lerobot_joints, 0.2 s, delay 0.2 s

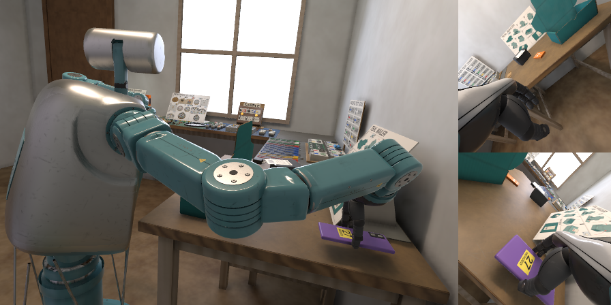R joints 38 81 -5 73 108 -79 -58, 503 -566 856, 5 -3 -100, 75 66 2, 67, tips 15 10 124, 21 92 128, 4 91 126. L joints 56 110 -39 139 111 -40 -15, 400 301 877, 4 -4 -100, -70 71 -5, 46, tips 15 -16 124, 21 -77 126, 4 -78 125. Torso joints 137. Base. Camera -63 -822 1152, 59 77 -23, 80 -59 8
{"right_j1.pos": 38.0, "right_j2.pos": 81.1, "right_j3.pos": -4.9, "right_j4.pos": 73.2, "right_j5.pos": 107.6, "right_j6.pos": -79.4, "right_j7.pos": -58.2, "right_grip.pos": 69, "right_thumb_x.pos": 15.0, "right_thumb_y.pos": 9.9, "right_thumb_z.pos": 124.2, "right_index_x.pos": 21.1, "right_index_y.pos": 92.0, "right_index_z.pos": 127.8, "right_middle_x.pos": 4.3, "right_middle_y.pos": 91.1, "right_middle_z.pos": 125.7, "left_j1.pos": 55.6, "left_j2.pos": 110.0, "left_j3.pos": -38.6, "left_j4.pos": 139.1, "left_j5.pos": 111.4, "left_j6.pos": -40.0, "left_j7.pos": -15.5, "left_grip.pos": 48, "left_thumb_x.pos": 14.6, "left_thumb_y.pos": -16.2, "left_thumb_z.pos": 124.1, "left_index_x.pos": 21.3, "left_index_y.pos": -77.3, "left_index_z.pos": 125.6, "left_middle_x.pos": 3.9, "left_middle_y.pos": -77.7, "left_middle_z.pos": 125.1, "t1.pos": 136.7, "forward.pos": 0.0, "left.pos": 0.0, "turn_left.pos": 0.0}

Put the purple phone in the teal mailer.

{"right_j1.pos": 13.2, "right_j2.pos": 74.9, "right_j3.pos": 27.0, "right_j4.pos": 84.8, "right_j5.pos": 100.9, "right_j6.pos": -84.4, "right_j7.pos": -51.5, "right_grip.pos": 54, "right_thumb_x.pos": 14.7, "right_thumb_y.pos": 31.8, "right_thumb_z.pos": 121.3, "right_index_x.pos": 20.8, "right_index_y.pos": 86.2, "right_index_z.pos": 128.5, "right_middle_x.pos": 4.5, "right_middle_y.pos": 76.2, "right_middle_z.pos": 124.2, "left_j1.pos": 55.6, "left_j2.pos": 110.1, "left_j3.pos": -38.6, "left_j4.pos": 139.1, "left_j5.pos": 111.5, "left_j6.pos": -39.9, "left_j7.pos": -15.6, "left_grip.pos": 48, "left_thumb_x.pos": 14.7, "left_thumb_y.pos": -16.5, "left_thumb_z.pos": 124.1, "left_index_x.pos": 21.2, "left_index_y.pos": -77.1, "left_index_z.pos": 125.5, "left_middle_x.pos": 3.9, "left_middle_y.pos": -77.2, "left_middle_z.pos": 125.1, "t1.pos": 136.1, "forward.pos": 0.1, "left.pos": 0.1, "turn_left.pos": 0.0}
